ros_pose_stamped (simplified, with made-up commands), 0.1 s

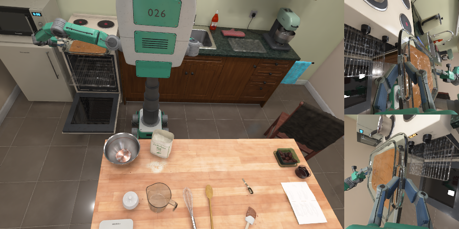R 346 371 1028, 33 80 -51, -7 -51 -85, 13. L 345 759 1036, 60 -65 -47, 13 -50 86, 15. Base. Camera -1269 49 2059, 62 -13 -77, -7 -99 11
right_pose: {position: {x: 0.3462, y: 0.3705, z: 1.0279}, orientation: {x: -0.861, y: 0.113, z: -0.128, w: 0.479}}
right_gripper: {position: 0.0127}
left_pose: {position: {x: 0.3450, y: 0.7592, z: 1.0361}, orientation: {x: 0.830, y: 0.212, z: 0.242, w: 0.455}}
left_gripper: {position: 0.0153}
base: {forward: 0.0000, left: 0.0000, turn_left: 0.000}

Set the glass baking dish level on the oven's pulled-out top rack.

right_pose: {position: {x: 0.3453, y: 0.3767, z: 1.0284}, orientation: {x: -0.863, y: 0.116, z: -0.130, w: 0.475}}
right_gripper: {position: 0.0000}
left_pose: {position: {x: 0.3443, y: 0.7655, z: 1.0333}, orientation: {x: 0.830, y: 0.214, z: 0.243, w: 0.454}}
left_gripper: {position: 0.0000}
base: {forward: 0.0076, left: 0.0406, turn_left: 0.002}
